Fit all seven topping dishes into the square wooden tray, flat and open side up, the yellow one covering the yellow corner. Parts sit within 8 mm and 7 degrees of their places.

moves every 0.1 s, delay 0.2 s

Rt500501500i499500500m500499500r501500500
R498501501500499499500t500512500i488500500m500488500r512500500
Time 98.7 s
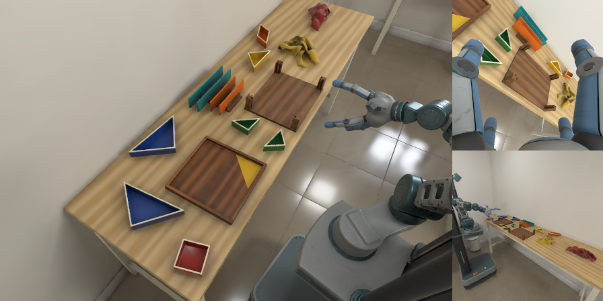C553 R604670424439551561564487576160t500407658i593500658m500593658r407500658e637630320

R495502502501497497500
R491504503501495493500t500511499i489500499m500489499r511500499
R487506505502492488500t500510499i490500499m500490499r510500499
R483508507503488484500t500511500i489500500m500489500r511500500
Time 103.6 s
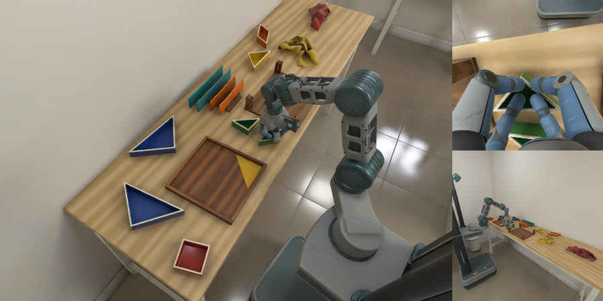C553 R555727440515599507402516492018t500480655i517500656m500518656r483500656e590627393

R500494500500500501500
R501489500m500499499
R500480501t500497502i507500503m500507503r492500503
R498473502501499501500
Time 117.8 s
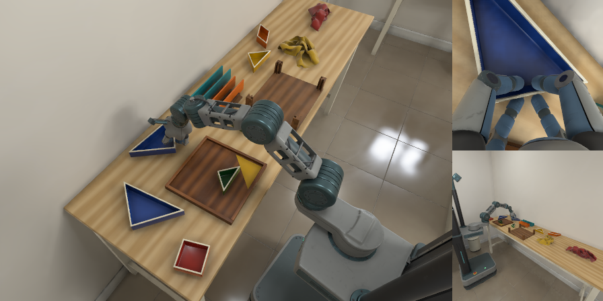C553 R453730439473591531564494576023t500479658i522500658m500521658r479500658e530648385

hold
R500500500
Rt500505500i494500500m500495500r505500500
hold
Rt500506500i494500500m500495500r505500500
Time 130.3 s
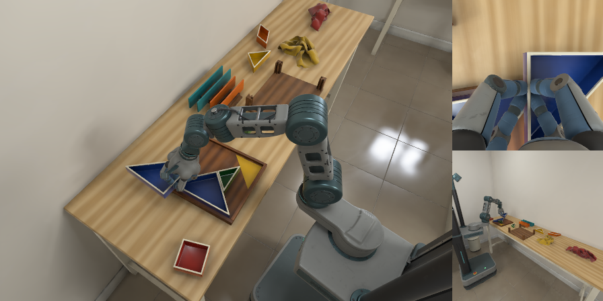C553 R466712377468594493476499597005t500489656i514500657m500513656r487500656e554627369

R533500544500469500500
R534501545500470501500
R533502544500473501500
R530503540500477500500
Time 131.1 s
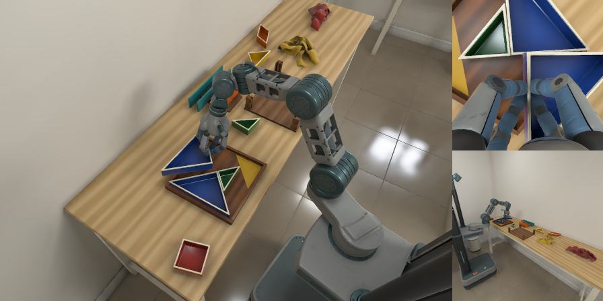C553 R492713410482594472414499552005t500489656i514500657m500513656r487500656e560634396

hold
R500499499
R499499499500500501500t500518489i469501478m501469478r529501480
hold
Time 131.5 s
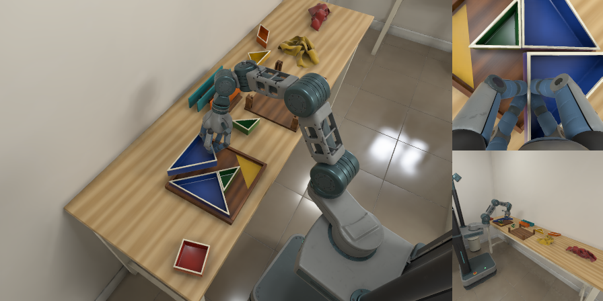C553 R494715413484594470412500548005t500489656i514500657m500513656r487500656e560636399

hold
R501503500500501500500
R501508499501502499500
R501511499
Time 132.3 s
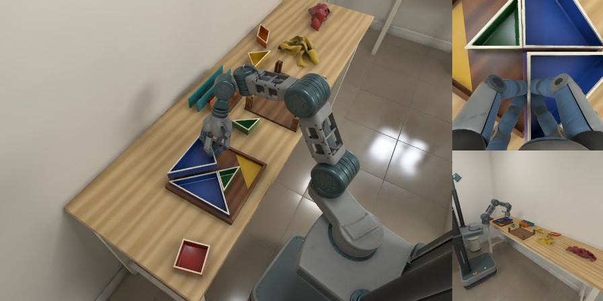C553 R494719412485595472413500549005t500489656i514500657m500513656r487500656e560635398

R501506496
R501505498
R500505499
R500506500i468501477m501469477r529501480
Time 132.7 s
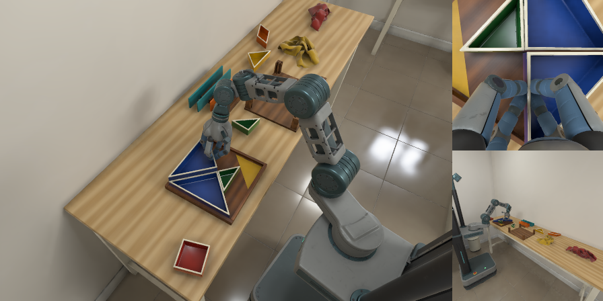C553 R494724411485595472413500549005t500489656i514500657m500513656r487500656e560635398

R500507500
R500506500
R500504500
R500503500500500501500
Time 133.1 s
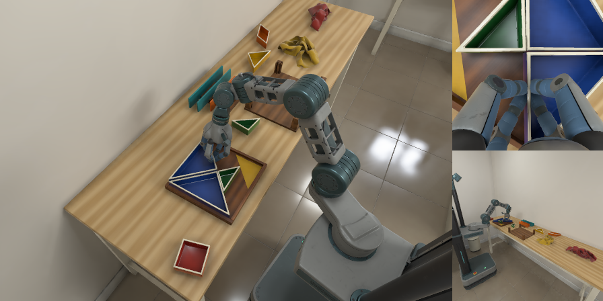C553 R494727411485595472413501549005t500489656i514500657m500513656r487500656e559636398

R500502500
hold
hold
R500500500500500500500t500509495i483501490m501483490r516501491
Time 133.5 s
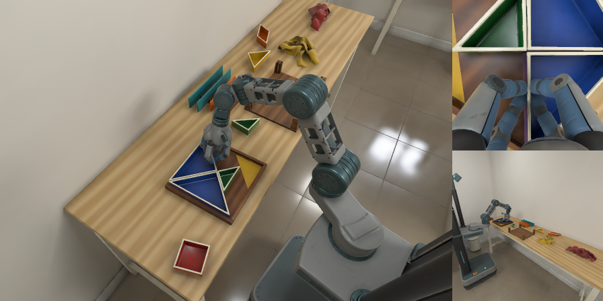C553 R494728411484595472413500549005t500489656i514500657m500513656r487500656e559636398

Rt500499500i500500501m500501500r499500500
Rt500498500i502500500m500502500r498500500
Rt500496500i504500500m500504500r496500500
Rt500494500i505500499m500505500r494500500
Rt500492501i506500500m500506500r493500501
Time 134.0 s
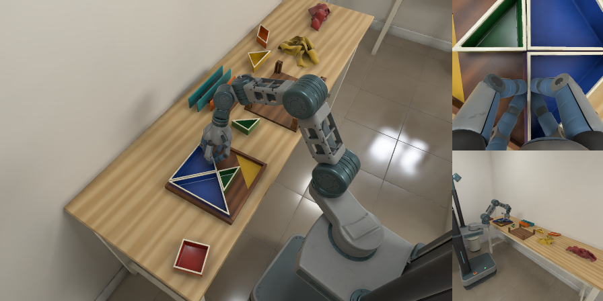C553 R494728411484595472413500549010t500486656i516500658m500516657r485500657e559636398

Ri505500500r494500501
Rt500497501i502500501r498500501
R500497500m500500501
R500490500i499500500
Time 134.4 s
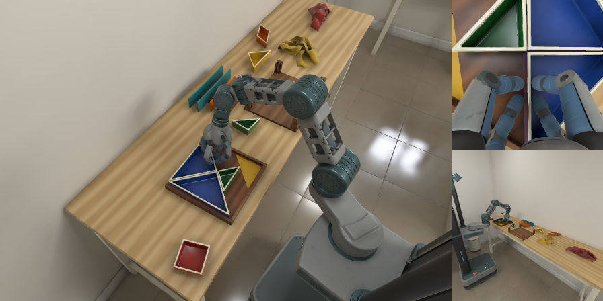C553 R494728411484595472413500549024t500479657i522500657m500521657r478500657e559636398

R500480497501500500500
R499469492503501500500
R496467479507504502500e517482474
R494474463511507503500
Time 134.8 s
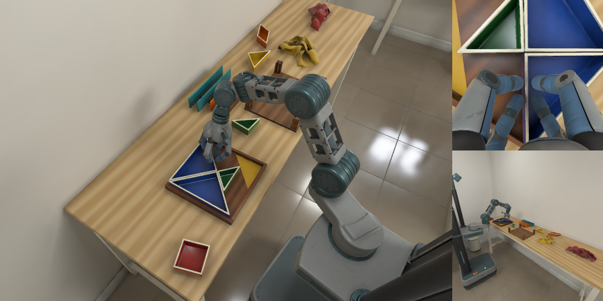C553 R494723410484595473413499549024t500478658i522500658m500521658r479500658e560635397

R493484451513509504500
R492492445512510505500
R492497445509512505500
R493498445505512505500
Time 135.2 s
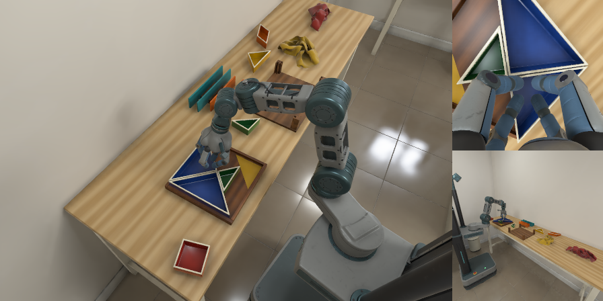C553 R491713394477597490419487557023t500478658i522500657m500521658r479500658e568626382

R492499444501512504500
R491500445499512503500
R491500445498511503500
R491500445497510502500
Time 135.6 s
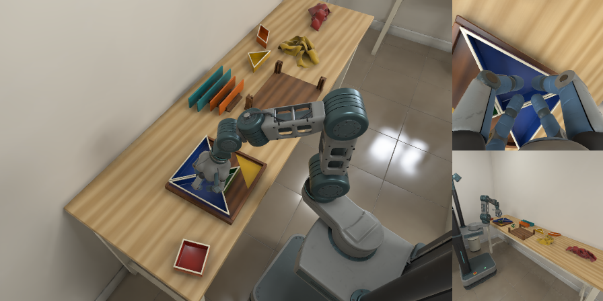C553 R488712371470595500432478570023t500478658i522500657m500521658r479500658e574623369

R492501445496510502500
R491503445496510501500
R492506448496509501500
R492511453497507502500
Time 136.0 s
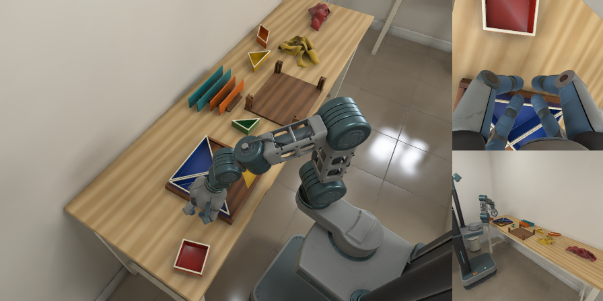C553 R484713348467594501444480580023t500478658i522500657m500521658r479500658e571622361

R495514465499505502500
R497514480
R499510492
R500505499499500500500
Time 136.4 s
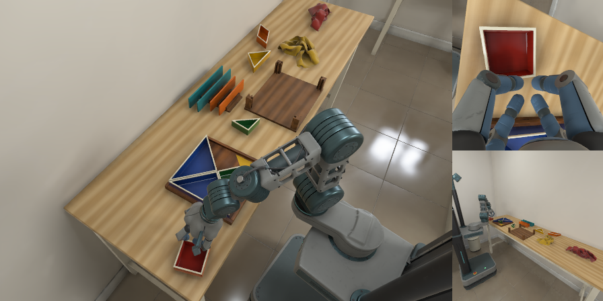C553 R481718330465594501452481586023t500478658i522500657m500521658r479500658e563623351

hold
hold
R500503501
R500508501
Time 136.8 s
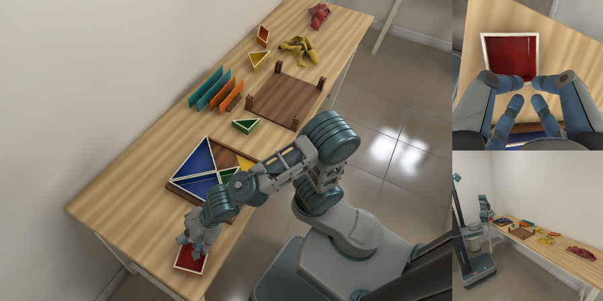C553 R481720329465594501453482586023t500478658i522500657m500521658r479500658e562623351

R500514501
R500518500500500501500
R501519500
R500516500
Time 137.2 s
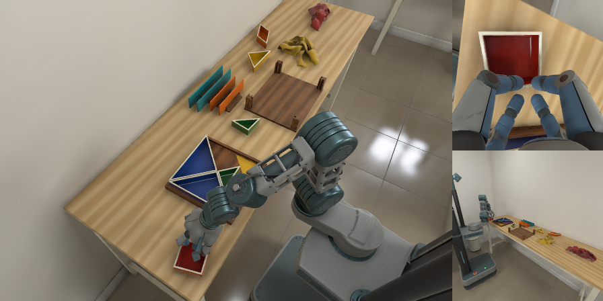C553 R481724329465594501452482586023t500478658i522500657m500521658r479500658e561624350

R500512500
R500508501
hold
hold
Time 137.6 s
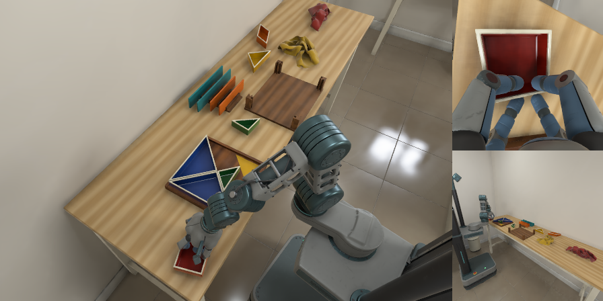C553 R481730329465594501453481586023t500478658i522500657m500521658r479500658e557624349

hold
R500500500t500505500i495500500m500494500r505500500
hold
Rt500505500i495500500m500494500r506500500
Rt500505500i495500500m500494500r506500500
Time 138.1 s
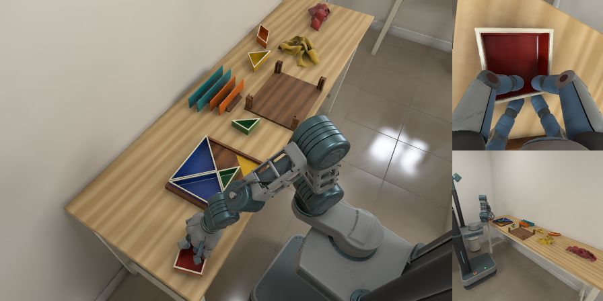C553 R481731330465594501453481586022t500479658i521500657m500520658r480500658e557625348

Rt500505500i495500500m500494500r506500500
Rt500501499i499500499m500498499r502500499
Rt500508495i487500493m500486492r513500492
Rt500516490i475500484m500474483r525500484
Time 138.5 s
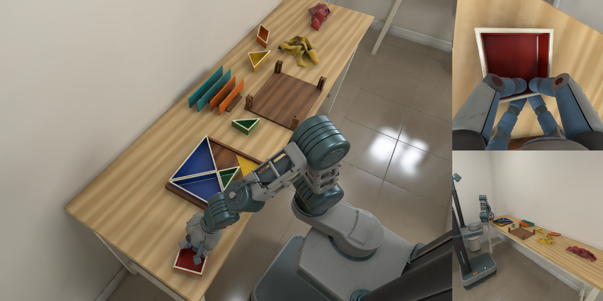C553 R481731330465594501453481586010t500485658i516500658m500514659r485500659e557625348

Rt500522486i467500477m500467475r532500476
Ri469500478m500468477r531500478
R500496500t500520488
R500489500
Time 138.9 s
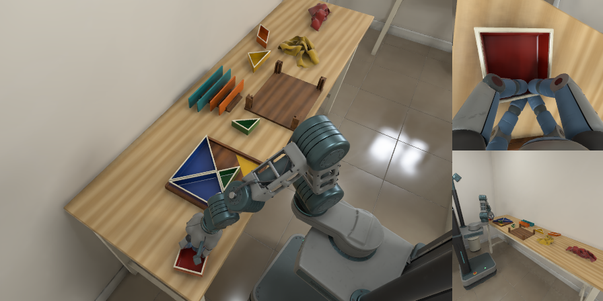C553 R481731330465594501453481586006t500487656i514500657m500511657r488500657e556625348

R501478503500501500500t500519488r529500479
R503466508500502500500
R508463519500505500500
R514469534500509500500e529496522
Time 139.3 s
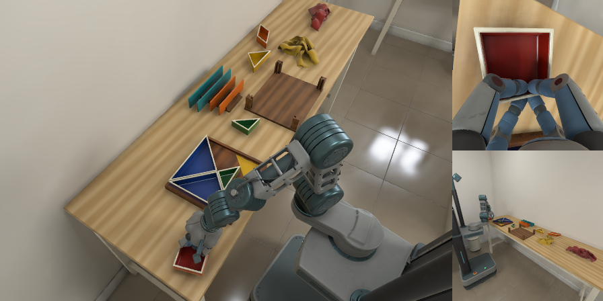C553 R481726330465594501453481586005t500487656i513500656m500511657r488500656e559624350

R518479546500514500500
R520488551500517500500
R520495550500518499500
R520498549500519499500
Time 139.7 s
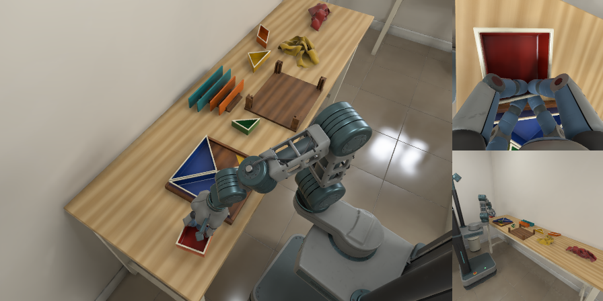C553 R486713343465593506464481591005t500487656i513500656m500511657r488500656e571622358

R520499549500519500500
R520499547500519500500
R520500546500519500500
R519500546500520500500
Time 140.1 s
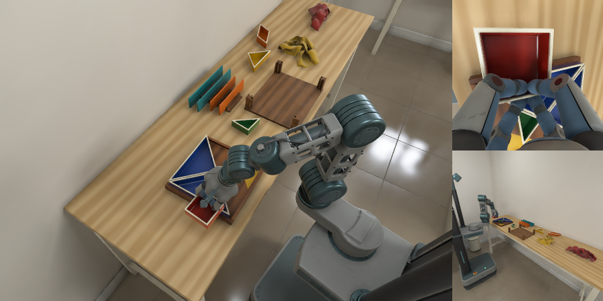C553 R495712364468594515490481598005t500487656i513500656m500511657r488500656e580622363

R519499546500520500500
R520499547500519499500
R521500549500519499500
R522500550501518500500
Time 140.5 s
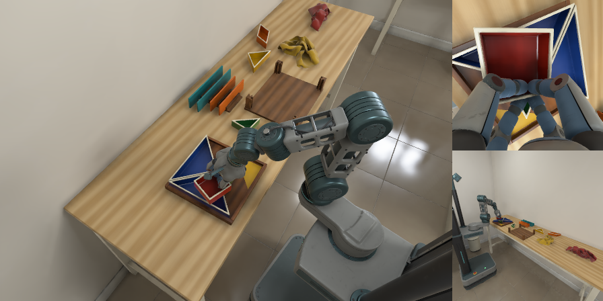C553 R503712384473594523518482597005t500487656i513500656m500511657r488500656e585622365

R522501549501517500500
R520503546500515500500
R516505537500511500500
R510506523501506501500
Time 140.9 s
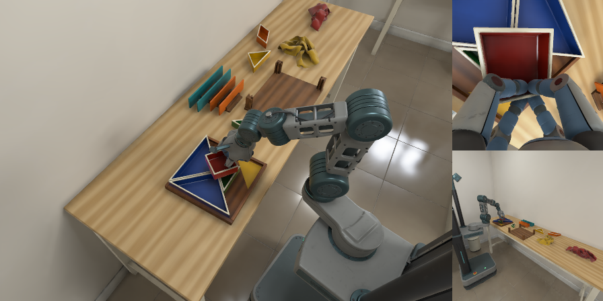C553 R512712405481594529543481588005t500487656i513500656m500511657r488500656e587622368

R505505511501503501500
hold
hold
hold
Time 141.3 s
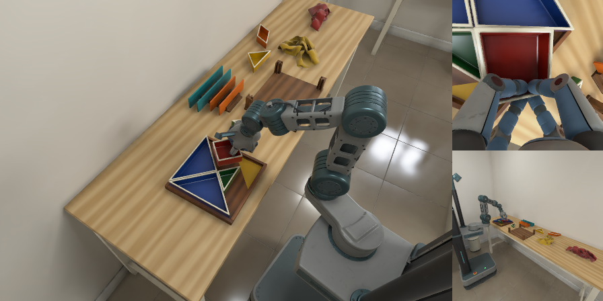C553 R517715417484594532553481583005t500487656i513500656m500511657r488500656e586622370

hold
hold
R501505500
R502510500
R502512500
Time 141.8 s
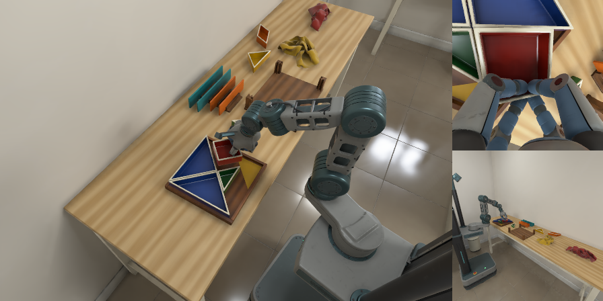C553 R517715417484593532553481583005t500487656i513500656m500511657r488500656e586622370

R501512500e495501506
R499511498
R498510497
R497508495
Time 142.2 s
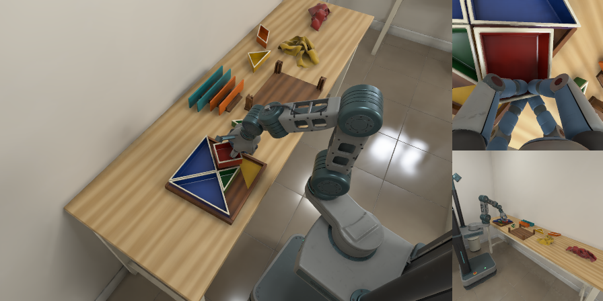C553 R518720417484593532553481583005t500487656i513500656m500511657r488500656e584622371

R498507495
R498506497
R499506498
R499506499
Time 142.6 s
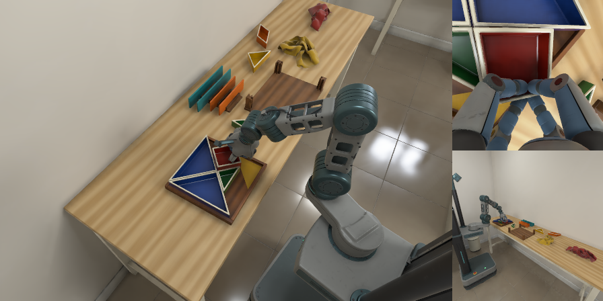C553 R517724415484593532553481583005t500487656i513500656m500511657r488500656e581622372

R500507500
R501507500
R502505500
R502503500
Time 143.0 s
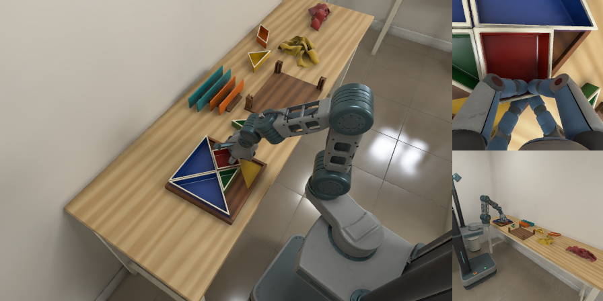C553 R516727415484593532553481583005t500487656i513500656m500511657r488500656e579622372

R501502500
Rt500518489i469499478m501469477r529499480
hold
hold
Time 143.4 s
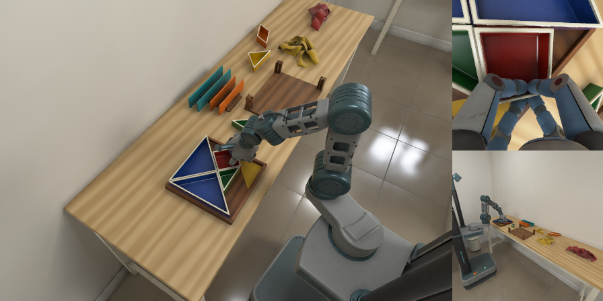C553 R517729415484593532553481583005t500487656i513500656m500511657r488500656e578622373

R500500500t500510495i483499490m501483490r516499491
Rt500501500i501500500m500500501r500500499
Rt500498500i502500500m500502500r498500500
Rt500496500i504500500m500504500r496500500
Rt500494500i505500500m500508499r494500500
Rt500493500i506500500m500509499r493500500
Rt500495501m500507500r494500501
Rt500499501i502500501m500503501r497500501
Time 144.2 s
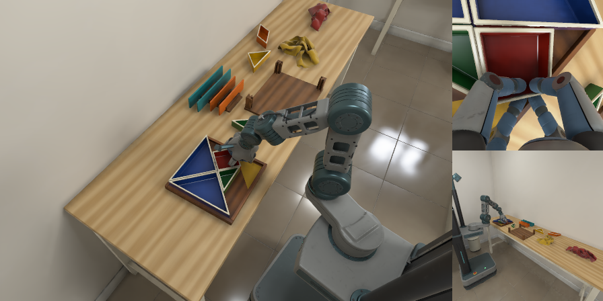C553 R517729415484593532553481583014t500483656i518500657m500516657r484500657e578622373

R500497500m500500501
R500492500t500501500
R499482500
R499470500
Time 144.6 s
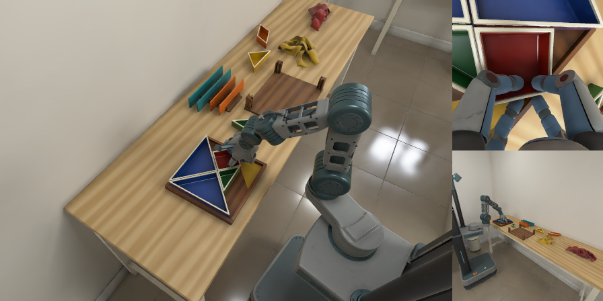C553 R517728415484593532553481583024t500479658i522500658m500522658r478500657e579622373

R500463500
R501460500
R500466500
R500477500
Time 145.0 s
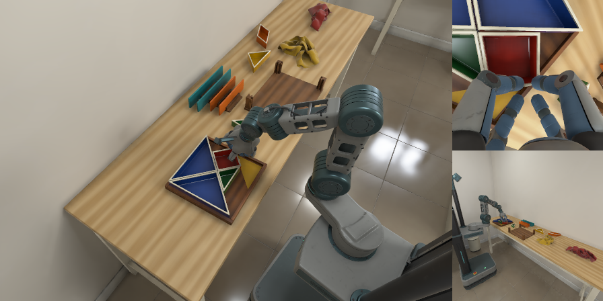C553 R517717415484593532553481583023t500479657i522500658m500521658r478500658e585622370

R499488500
hold
hold
hold
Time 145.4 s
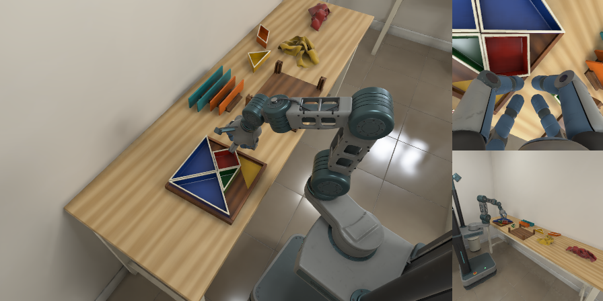C553 R517706415484593532553481583023t500479657i522500658m500521658r478500658e589622369

B500500499
B501500494
B503500486
R500500501 B505500477
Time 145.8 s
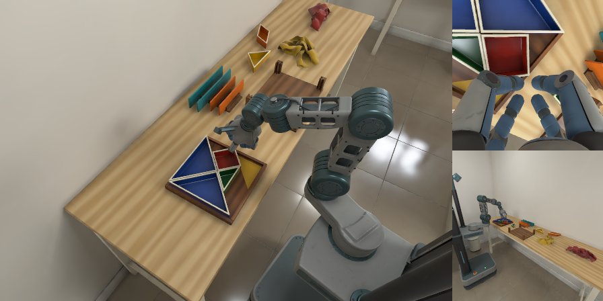C553 R517706415484593532553481583023t500479657i522500658m500521658r478500658e589622369

B506500469
R501500501 B508500463
B509500457
B510500451
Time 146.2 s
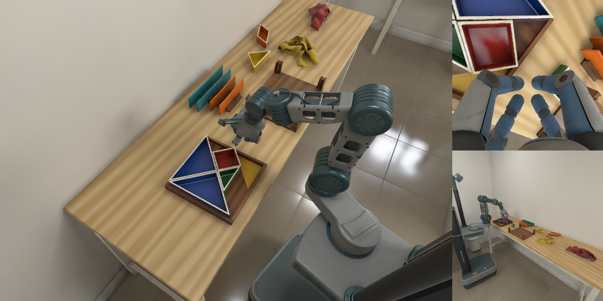C553 R522706424486593533559481579023t500479657i522500658m500521658r478500658e590622372

B512499445
B513499439
R500500501 B514499435
B515499431
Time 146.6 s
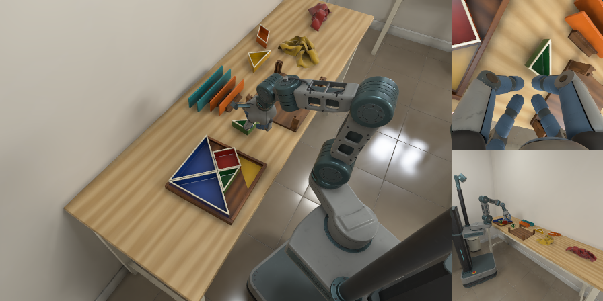C553 R535706441491593535570481569023t500479657i522500658m500521658r478500658e595622379

R501500500500501500500 B516499426
R501500501 B516499422
B517499420
B517499418
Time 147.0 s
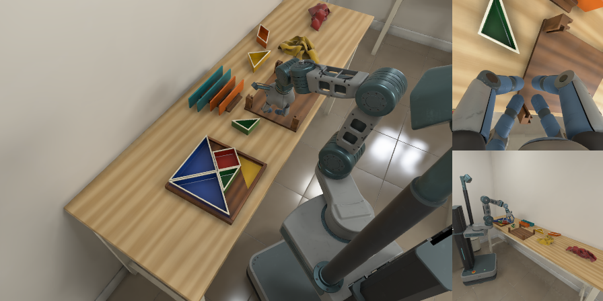C553 R558706462499593536584481551023t500479657i522500658m500521658r478500658e602622388

B518498417
B518498415
B518498417
B517498418
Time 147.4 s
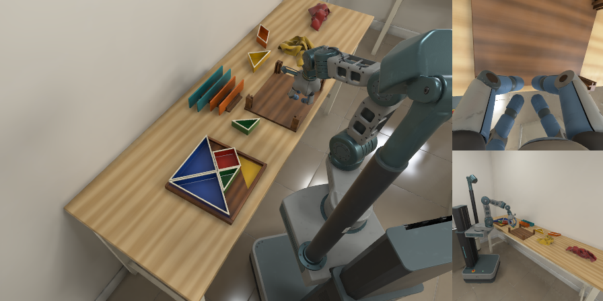C553 R589706479508593535594481529023t500479657i522500658m500521658r478500658e613622396

B517498419
B517498421
B516498424
B515498428
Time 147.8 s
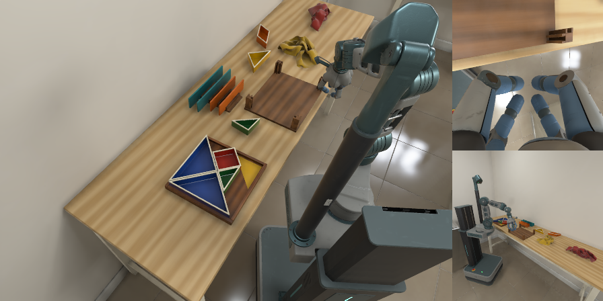C553 R623706488517593531598481504023t500479657i522500658m500521658r478500658e625622402

B515499432
B514499436
B513499440
B511499445
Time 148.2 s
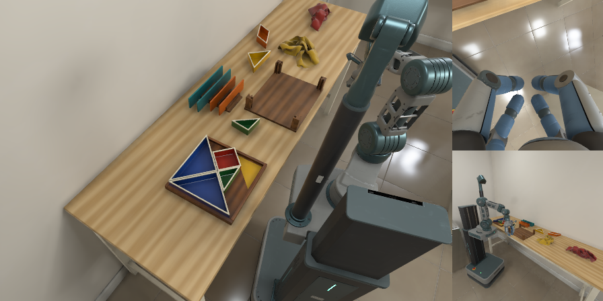C553 R653706489523593527597481483023t500479657i522500658m500521658r478500658e638622404

R499500500 B510499452
B509499458
B508499464
B506499471
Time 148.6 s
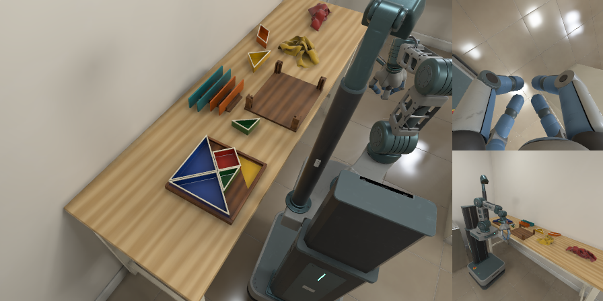C553 R675706485527593523593481468023t500479657i522500658m500521658r478500658e647622404

B504499478
R499500500 B502499486
R499500501500499500500 B501499493
B503499498
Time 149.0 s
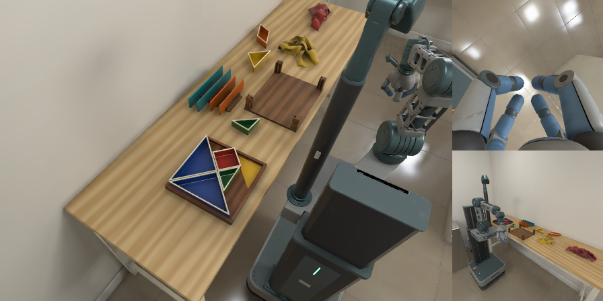C553 R686706482529593521590481460023t500479657i522500658m500521658r478500658e652622403

B507499499
B514499500
B520499502
B527499505
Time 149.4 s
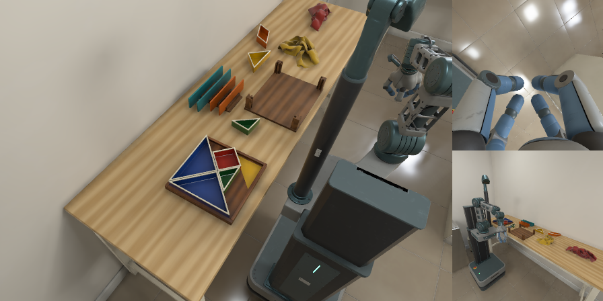C553 R689706483529593521590481460023t500479657i522500658m500521658r478500658e653622404

R500500500 B533500506
B539500507
B544500507
B549500506
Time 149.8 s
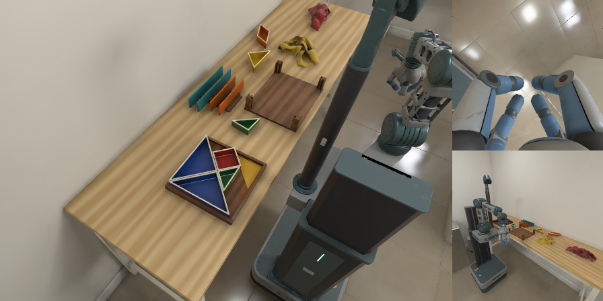C553 R696706493529593521589481460023t500479657i522500658m500521658r478500658e660622413

B554501506
B559501506
B563501505
B565501503
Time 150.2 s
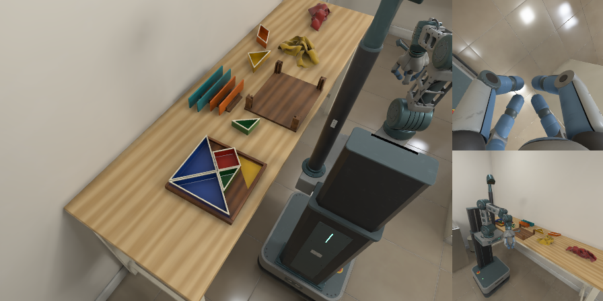C553 R707706512529593521590481460023t500479657i522500658m500521658r478500658e671622431

B568501503
B570501502
B572501501
B573501501
